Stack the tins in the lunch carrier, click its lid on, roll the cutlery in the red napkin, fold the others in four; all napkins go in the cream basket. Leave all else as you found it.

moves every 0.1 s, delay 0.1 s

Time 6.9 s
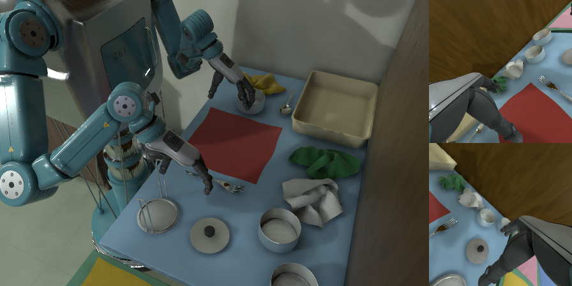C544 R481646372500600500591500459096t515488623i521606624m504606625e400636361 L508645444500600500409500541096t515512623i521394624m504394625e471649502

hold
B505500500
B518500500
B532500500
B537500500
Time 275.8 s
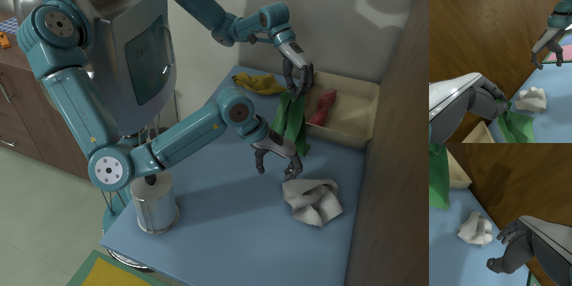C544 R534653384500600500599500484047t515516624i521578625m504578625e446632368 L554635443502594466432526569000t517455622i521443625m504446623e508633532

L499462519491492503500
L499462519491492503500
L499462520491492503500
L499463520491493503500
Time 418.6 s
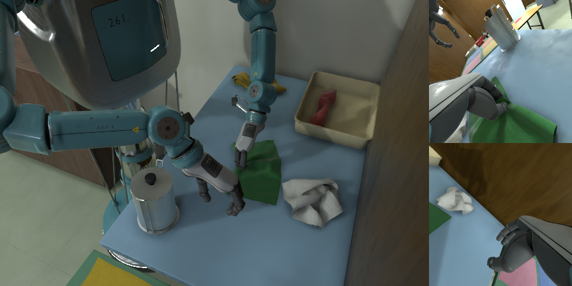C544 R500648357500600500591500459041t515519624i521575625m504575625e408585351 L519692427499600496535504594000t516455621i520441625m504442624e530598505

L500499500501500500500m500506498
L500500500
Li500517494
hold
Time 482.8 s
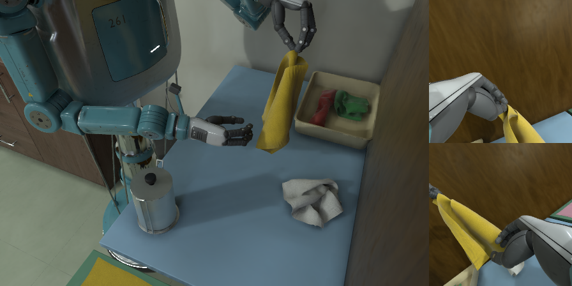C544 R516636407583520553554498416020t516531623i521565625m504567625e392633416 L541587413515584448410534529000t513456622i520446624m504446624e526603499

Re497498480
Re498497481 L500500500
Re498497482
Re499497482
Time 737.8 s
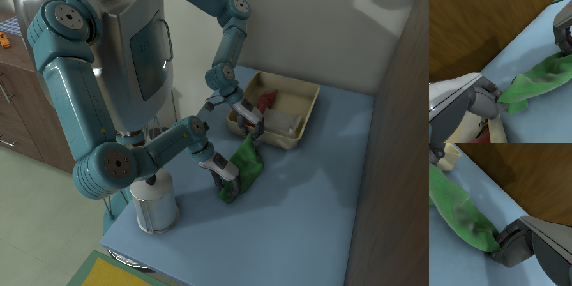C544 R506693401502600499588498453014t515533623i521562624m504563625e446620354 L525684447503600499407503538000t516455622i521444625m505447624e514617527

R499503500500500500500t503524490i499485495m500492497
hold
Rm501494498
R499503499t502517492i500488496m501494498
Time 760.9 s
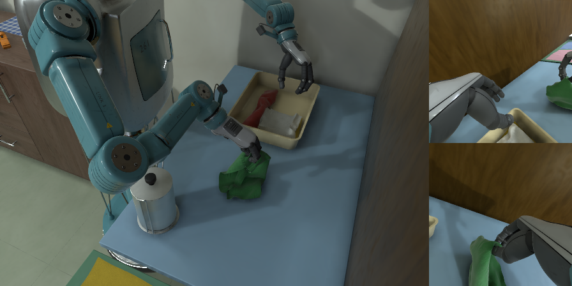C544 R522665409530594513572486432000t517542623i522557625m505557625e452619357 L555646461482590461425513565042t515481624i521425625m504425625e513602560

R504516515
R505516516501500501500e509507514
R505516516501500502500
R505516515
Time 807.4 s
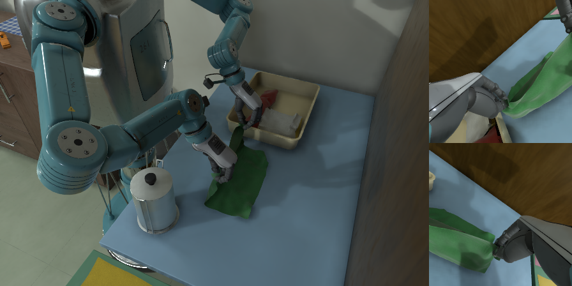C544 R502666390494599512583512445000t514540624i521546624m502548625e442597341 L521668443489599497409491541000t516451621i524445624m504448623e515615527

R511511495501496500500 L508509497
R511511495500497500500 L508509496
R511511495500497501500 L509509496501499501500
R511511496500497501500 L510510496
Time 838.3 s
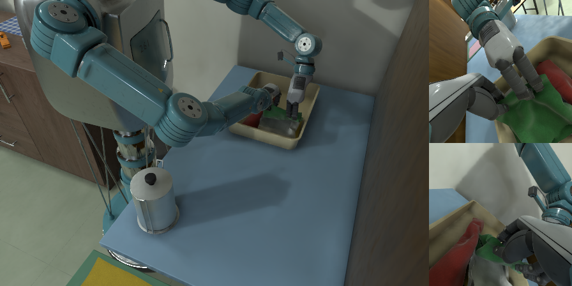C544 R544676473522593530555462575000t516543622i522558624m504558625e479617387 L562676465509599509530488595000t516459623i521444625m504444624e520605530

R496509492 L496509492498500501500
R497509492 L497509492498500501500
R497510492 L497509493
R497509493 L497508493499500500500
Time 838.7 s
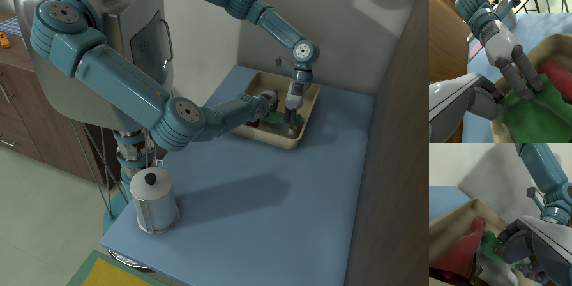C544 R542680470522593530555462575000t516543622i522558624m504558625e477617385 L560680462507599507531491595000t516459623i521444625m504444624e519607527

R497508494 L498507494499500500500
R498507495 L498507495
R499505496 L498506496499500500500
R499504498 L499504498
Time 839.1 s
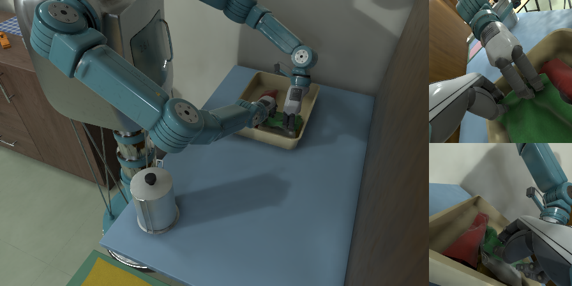C544 R541683468522593530555462575000t516543622i522558624m504558625e477618384 L559683460507600506531492595000t516459623i521444625m504444624e518609525

R499503499 L499502499499500500500
hold
hold
hold
R500502499 L500503499499500501500
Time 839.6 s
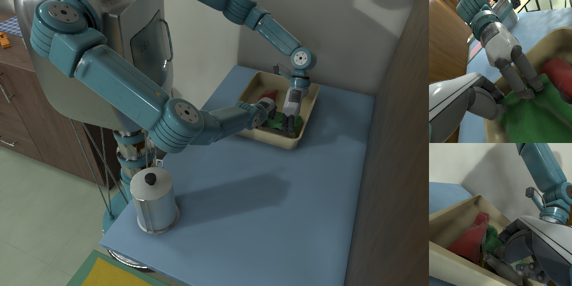C544 R541684467522593530555462575000t516543622i522558624m504558625e477617384 L559684459507600505531493595000t516459623i521444625m504444624e518610525

R500503498 L500505499
R500503498499500500500 L500504499499501501500
hold
hold
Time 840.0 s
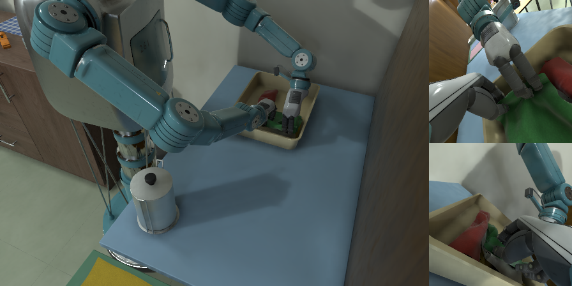C544 R541685467522593530555463575000t516543622i522558624m504558625e477617384 L559685459506600503531495595000t516459623i521444625m504444624e517611523

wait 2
Rt501518492i498486494m501493497 Lt500493498i499506498m500502500
Rt500505498i499494498m501498499 Lt499500499i500500499m500497500
Rt499491501i499503500m500504500 Lt499509501i500494500m500493501
Rt499486502i500507501m500506500 Lt499512501i500491501m500492501
Rt499484502i500508501m500507500 Lt499512501i500491501m500493501
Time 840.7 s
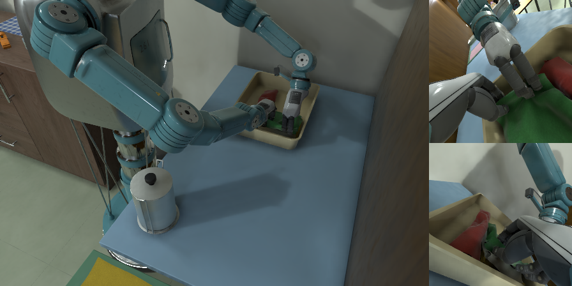C544 R541685466522593530555463575008t516537623i521560624m504561625e477617384 L559685459506600503531495595012t515465624i521440625m504438625e517611523

Rt499491502i500505501m500504501 Lt500506500i500496500m500497500
Rt500497501 Lt500502500i500499500
hold
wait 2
R499499499 L499499500
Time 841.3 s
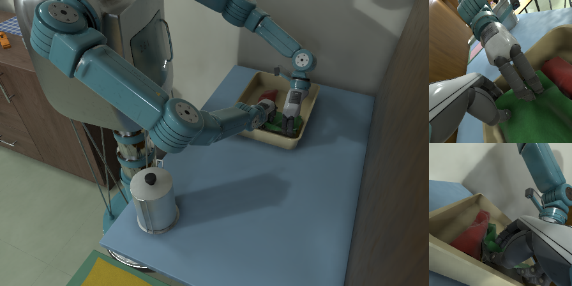C544 R541685466522593530555463575021t515529625i521565625m504565626e477618384 L559685459506600503531495595021t515471624i521435626m504435625e517611523

L499498499
R499498497 L499497497
R498495496501500500500 L498496495499500500500
R497493495 L497494494
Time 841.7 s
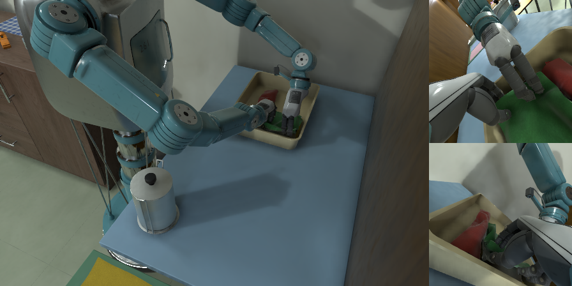C544 R540684465522593530555463575021t515529625i521565625m504565626e476618382 L558684458506600503531496595021t515471624i521435626m504435625e517610523

R497492495 L497492495499499500500
R497490494 L497489495
R498486495 L497486495
R498483495499501501500 L498482495
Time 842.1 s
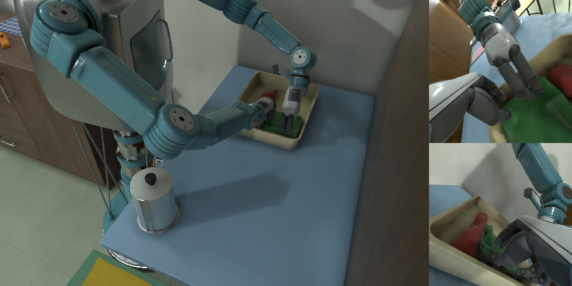C544 R539679463522593530555463575021t515529625i521565625m504565626e474617378 L557679455506600502531496595021t515471624i521435626m504435625e518609525

R498479495t500499500i500501500 L498480496
R497476492498501502500 L499478500500498500500e506486511
R496474489497503502500t500498500i500502500m500502500 L500476505499496501500t500501500i500498500m500498500
R495474483497505502500t500496500i500503500m500504500 L501477511499493501500
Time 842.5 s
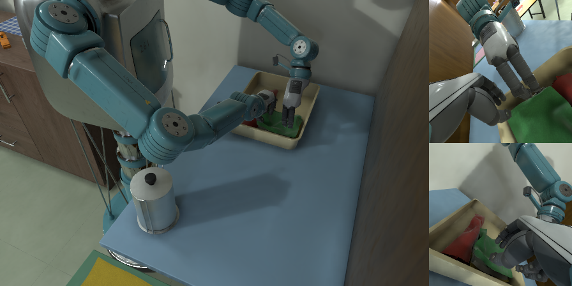C544 R538671460521594528557466575022t515528625i521566625m504565626e473616374 L557671455506600502529496596021t515471624i521435626m504435625e520605528

R493475477497507503500t500498500i500502500m500502500 L502479516499490501500t500503500i500497500m500497500
R492475473497508503500t500495500i500505500m500505500e489489477 L503480519499488501500
R491476471497508503500t500498500i500502500m500502500 L503482520498487501500t500503500i500498500m500498500
R492477470497509503500t500493500i500507500m500507500 L502484520498487501500
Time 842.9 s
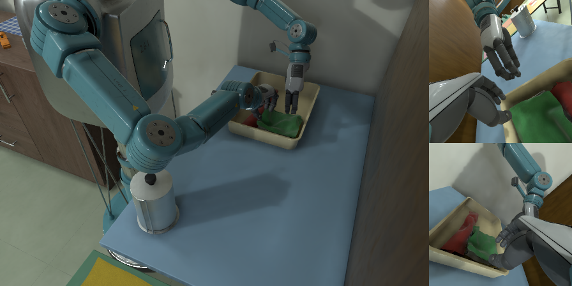C544 R535660450520596521566471570030t515524625i521570626m504569626e468613366 L557662462505600501514498599027t515474624i521432626m504432625e521600539

R492479470498509503500t500499500i500501500m500501500 L501486519498487501500t500502500i500498500m500498500
R492482470498509502500t500494500i500506500m500506500 L499490518499486502500
R492484470498509502500t500499500i500501500m500501500 L497494517499486502500t500502500i500498500m500498500
R492485470499509502500t500493500i500506500m500507500 L496497516499487501500
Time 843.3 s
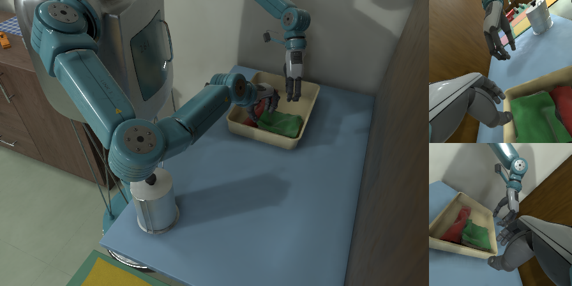C544 R531651436519597515576476561039t515520625i521574626m504574626e462609357 L557657470503600500493501600030t515476624i521430626m504430625e518597551

R492485470499509501500t500499500i500501500m500501500 L495498516499487501500m500498500e492492522
R492486470499509501500t500494500i500506500m500506500 L494499515498486501500i500499500
R493486471499508501500t500499500i500501500m500501500 L494498515498486501500t500502500i500499500
R493488474499508501500t500493500i500506500m500506500 L495499514499488501500
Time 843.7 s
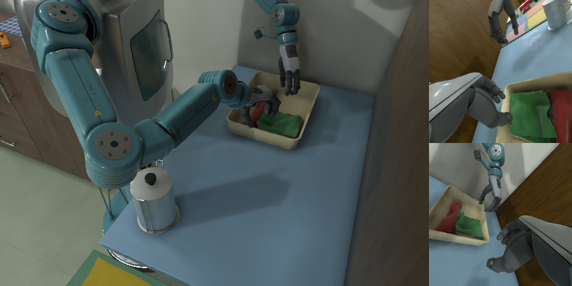C544 R528644422519598511584478549049t515515625i521579626m504579626e452603348 L555656477502600498471503596034t515477624i521429626m504428625e514594563

R494489477499507501500t500493500i500506500m500506500 L496499512499490501500
R496493483500505501500 L497500508500493501500
R498495489500503501500 L498500505500496500500
L500500502500498500500
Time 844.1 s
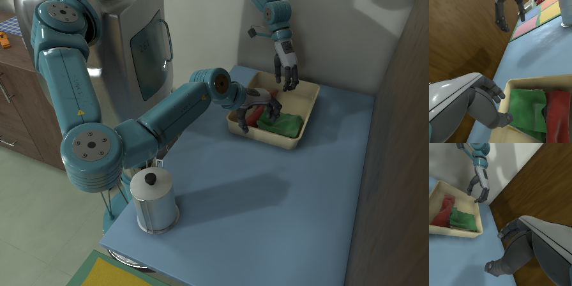C544 R526641415519598509588479543061t515509625i521585626m504585626e448601345 L553656481501600497461503592035t515478624i521428626m504428625e512593567

hold
L500500500
hold
hold
R500500500 Le498507500
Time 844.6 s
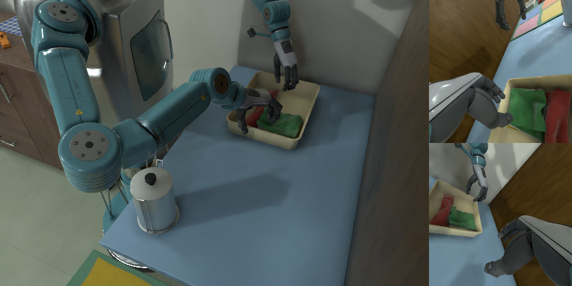C544 R526641414518598509588479542062t514508625i521585626m504585626e447600344 L553656481501600497460503591035t515478624i521428626m504428625e511593567

Le495517500
Le493522500
Le493522499
Le492522498
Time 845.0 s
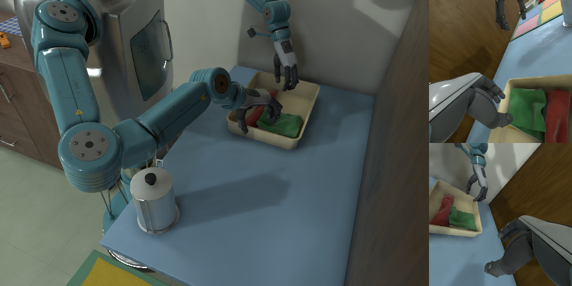C544 R526641414518598509588479542062t514508625i521585626m504585626e447600344 L553656481501600497460503591035t515478624i521428626m504428625e509601567

Le492523496
Le492523495
Le492523494
Le491523492
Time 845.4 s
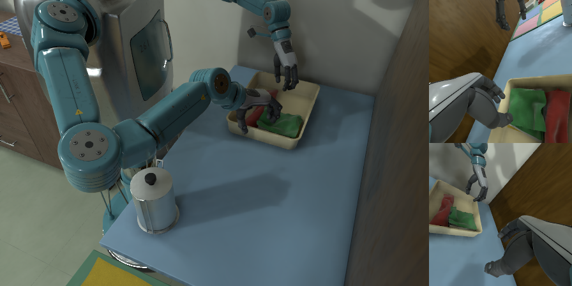C544 R526641414518598509588479542062t514508625i521585626m504585626e447600344 L553656481501600497460503591035t515478624i521428626m504428625e506608566

Le493518493
hold
hold
hold
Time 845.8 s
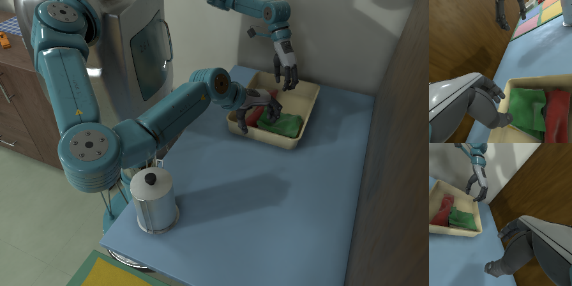C544 R526641414518598509588479542062t514508625i521585626m504585626e447600344 L553656481501600497460503592035t515478624i521428626m504428625e503615563

L498501500500498500500
L496502501500497500500
L492504502499495499500
L488505503499492499500
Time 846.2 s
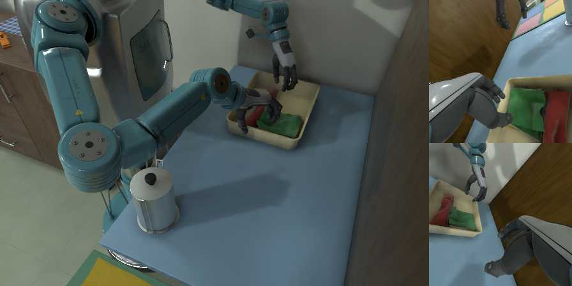C544 R526641414518598509588479542062t514508625i521585626m504585626e447600344 L552656481502600497457504590035t515478624i521428626m504428625e503616564

L485507504499489499500
L483507504499488499500
L482508504499488500500
L482508505499488500500
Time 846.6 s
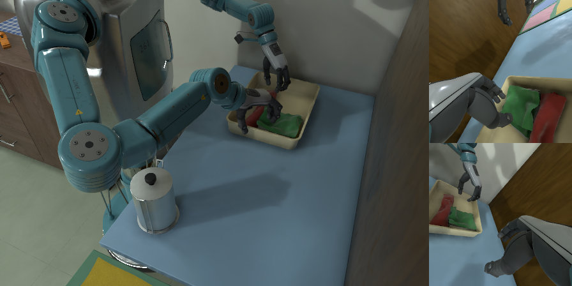C544 R526641414518598509588479542062t514508625i521585626m504585626e447600344 L545659483504600496441506581035t515478624i521428626m504428625e496619569

L481508505499488499500
L481508504499488499500
L482509504499488499500
L481510504499488499500
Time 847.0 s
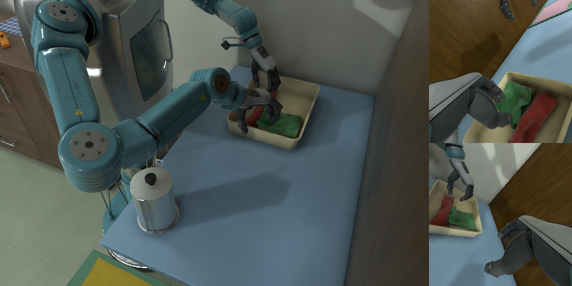C544 R526641414518598509588479542062t514508625i521585626m504585626e447600344 L538663485506600495429508570035t515478624i521428626m504428625e491622572

L480511505499488499500
L479512505499488498500
L477513505499488498500
L477513505499488498500
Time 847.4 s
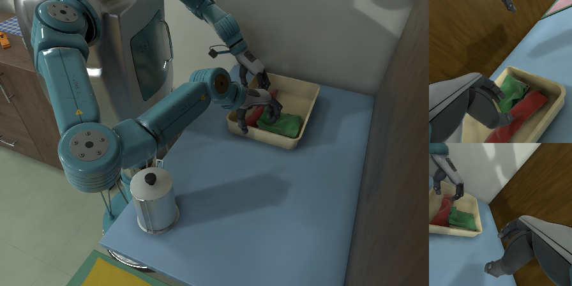C544 R526641414518598509588479542062t514508625i521585626m504585626e447600344 L529667487509599494418511556035t515478624i521428626m504428625e483627573

L479512504499489498500
L482511504499491499500
L487508503499493499500
L492505501500496499500
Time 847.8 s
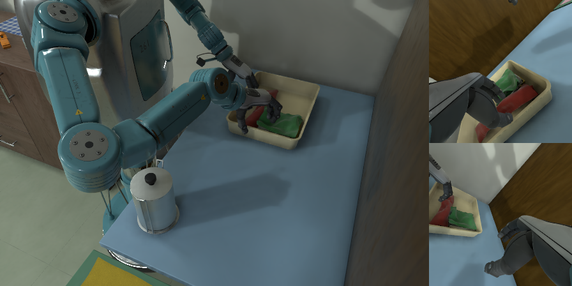C544 R526641414518598509588479542062t514508625i521585626m504585626e447600344 L521672489512599494411513543035t515478624i521428626m504428625e473632573

L496503500
L499501500
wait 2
L500503500
L500506501
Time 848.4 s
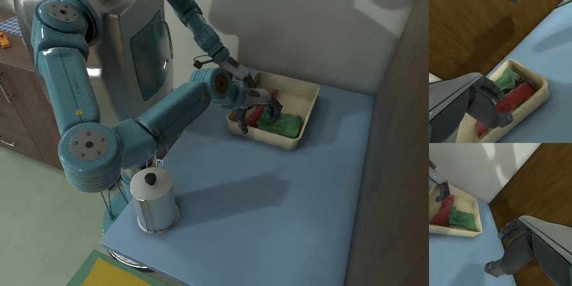C544 R526641414518598509588479542062t514508625i521585626m504585626e447600344 L519673489513599494410514541035t515478624i521428626m504428625e471634573

L499509501
L499511501
L499513500
L499513500
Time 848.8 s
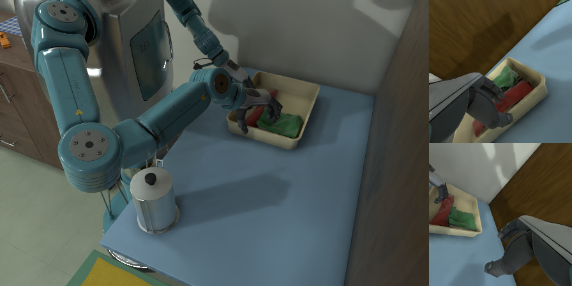C544 R526641414518598509588479542062t514508625i521585626m504585626e447600344 L519677489513599494410514541035t515478624i521428626m504428625e470634573

L499512500
L499512501
L499510501
L500508501500499500500
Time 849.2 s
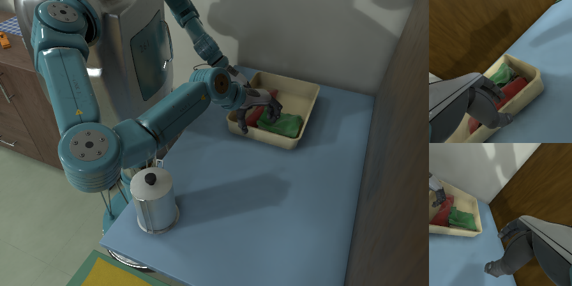C544 R526641414518598509588479542062t514508625i521585626m504585626e447600344 L519682489513599494410514541035t515478624i521428626m504428625e468635572

L500504500
hold
hold
Lt501497500i500504500m500503500
Lt501495500i500506500m500505500
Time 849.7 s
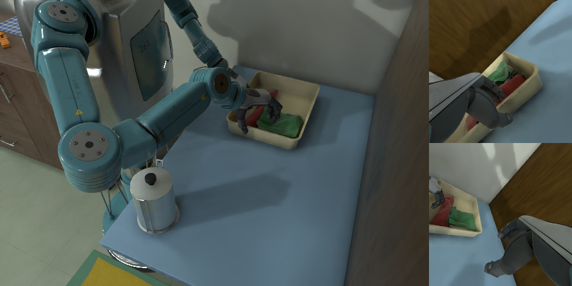C544 R526641414518598509588479542062t514508625i521585626m504585626e447600344 L518684489513599494410514540035t515478624i521429626m504428625e467635572

Li500506500
Lt500496500i500506500m500505500
Lt500497500i500506500m500505500
Lt500497500i500506500m500505500
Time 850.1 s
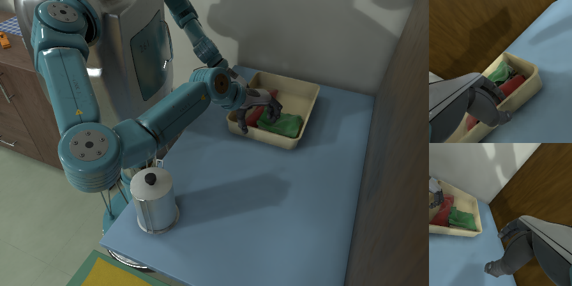C544 R526641414518598509588479542062t514508625i521585626m504585626e447600344 L518684489513599494410514540025t515474624i521435626m504433625e467635572

Lt500497500i500506500m500505500
Lt500496500i500506500m500505500
Lt500496500i500506500m500505500
Lt500496500i500507499m500505500
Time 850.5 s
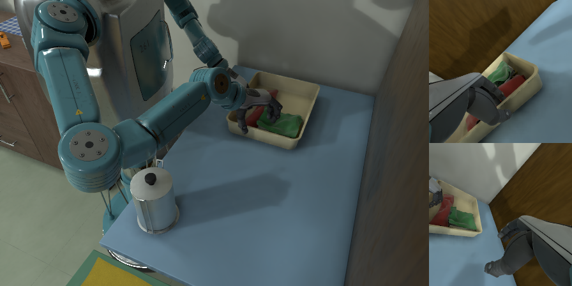C544 R526641414518598509588479542062t514508625i521585626m504585626e447600344 L518684489513599494410514540015t515470624i521442626m504440625e467635572

Lt500496500i500506499m500505500
Lt499496500m500505500
Lt499496500i500501500m500505500
Lt500496500i500499500
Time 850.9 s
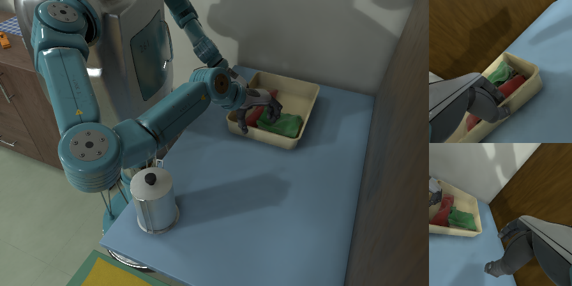C544 R526641414518598509588479542062t514508625i521585626m504585626e447600344 L519684489513599495410514540004t515466624i521448625m504446625e467635572

Lt500499500i500501500m500501500
Lt501493498i499506498m501502499
Lt501487495i499510496m501504497
Lt502482493i499512495m501506496
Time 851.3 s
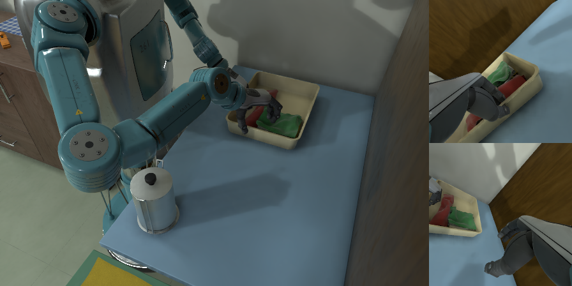C544 R526641414518598509588479542062t514508625i521585626m504585626e447600344 L518684489513599495410514540000t515463624i521449625m504448625e467635572

hold
Lm500506497
Li497512495
hold
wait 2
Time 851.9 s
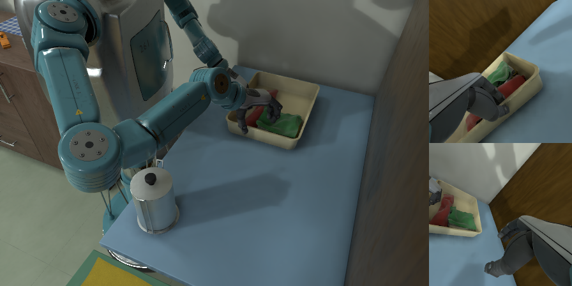C544 R526641414518598509588479542062t514508625i521585626m504585626e447600344 L518684489513599494409514540000t515462624i520450625m504449625e467635572

L502500500
L504500500
L507500500
L510500500
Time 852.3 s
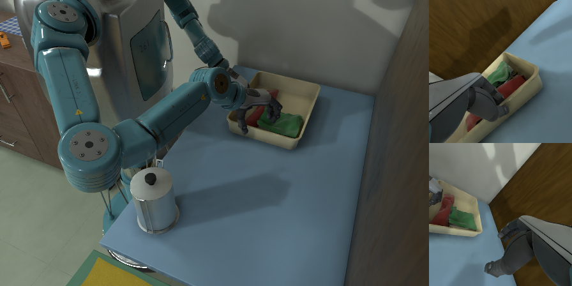C544 R526641414518598509588479542062t514508625i521585626m504585626e447600344 L520684489513599494410514540000t514462624i519450625m504449625e468635572

L513500500e511496500
L515500500e512496499
L515500500e509498498
L515500500e508499498
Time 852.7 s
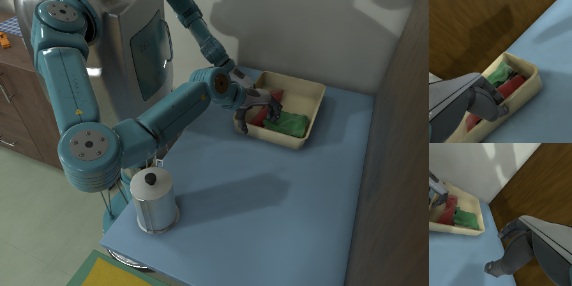C544 R526641414518598509588479542062t514508625i521585626m504585626e447600344 L525684489513599494410514540000t514462624i519450625m504449625e471634571

L515500500e508499498
L515500500e508499498
L515500500e507499497
L515500500e507499497
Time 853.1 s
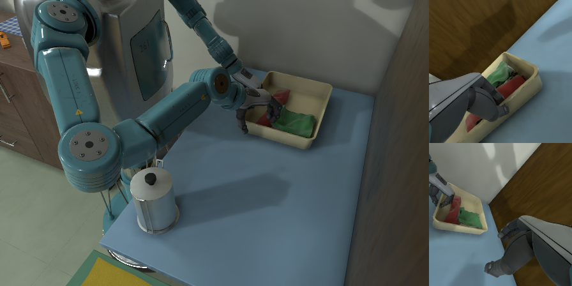C544 R526641414518598509588479542062t514508625i521585626m504585626e447600344 L531684489513599494410514540000t514462624i519450625m504449625e475634570

L515500500500501500500m500505498e508499497
L515500500
L516500500
L516500500
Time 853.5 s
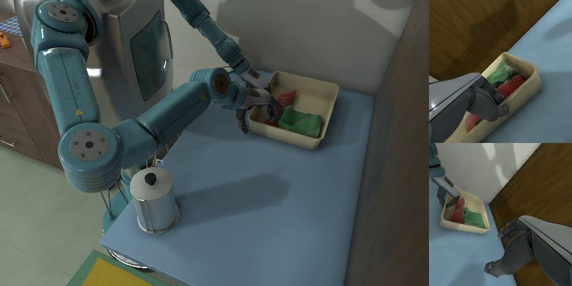C544 R526641414518598509588479542062t514508625i521585626m504585626e447600344 L538684489513599494410514541000t514462624i519450625m504449625e478633569

L515500500
L515500500
L515500500
L515500501
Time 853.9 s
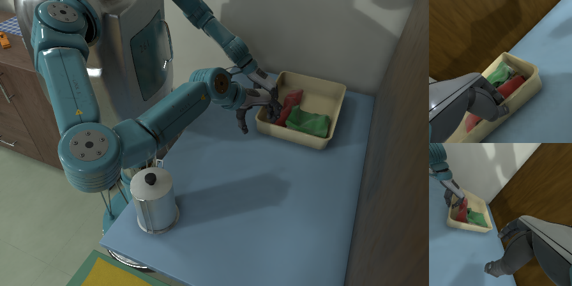C544 R526641414518598509588479542062t514508625i521585626m504585626e447600344 L544684489513599494410514541000t514462624i519450625m503449625e481633567

L515500500
L515500500
L515500500
L515500500
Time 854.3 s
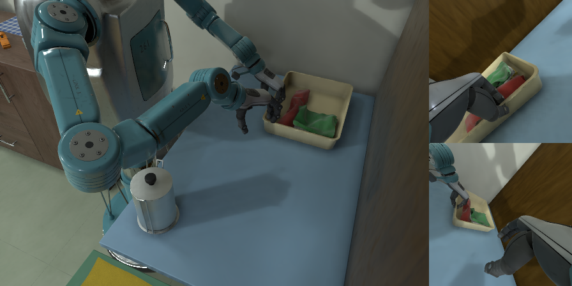C544 R526641414518598509588479542062t514508625i521585626m504585626e447600344 L552684490513599494410514541000t514462624i519450625m503449625e485632564

L513500500
L511500500
L508500500
L505500500
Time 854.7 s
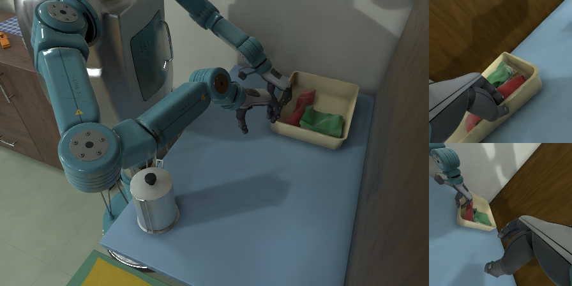C544 R526641414518598509588479542062t514508625i521585626m504585626e447600344 L556684489513599494410514541000t514462624i519450625m503449625e487632563

Lt501483494i501512495m501504498
L501500500
hold
Li499510496
hold
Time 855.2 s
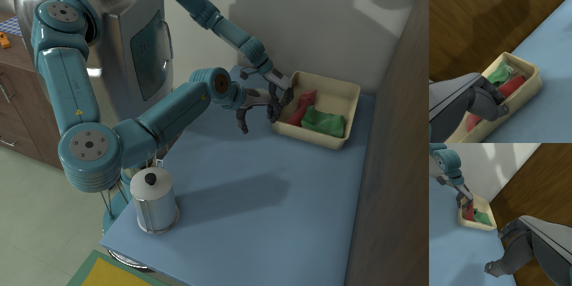C544 R526641414518598509588479542062t514508625i521585626m504585626e447600344 L557684490513599494410514541000t515462624i522450625m504449625e488632563

L501500500
L502500500
L504500500
L506500500
L506500500
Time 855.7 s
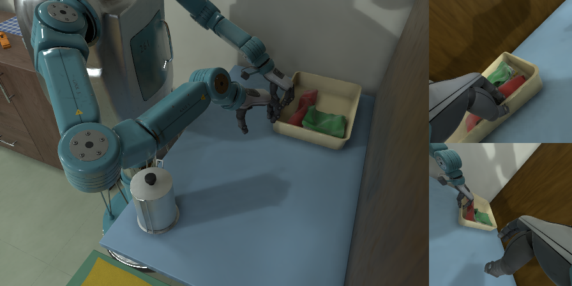C544 R526641414518598509588479542062t514508625i521585626m504585626e447600344 L558684490513599494410514541000t515462624i522450625m504449625e488632562

L506500500
L506500500
L506500500
L506500500
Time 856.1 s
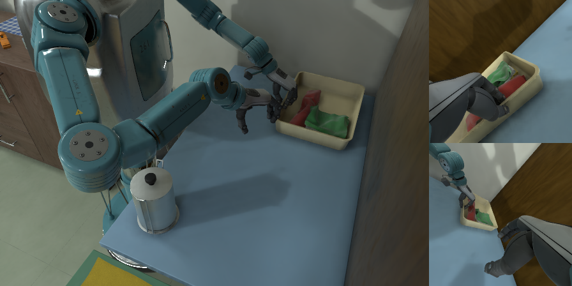C544 R526641414518598509588479542062t514508625i521585626m504585626e447600344 L561684490513599494410514541000t515462624i522450625m504449625e490631561

L506500500
L506500500
L506500501t502483494
L506500501
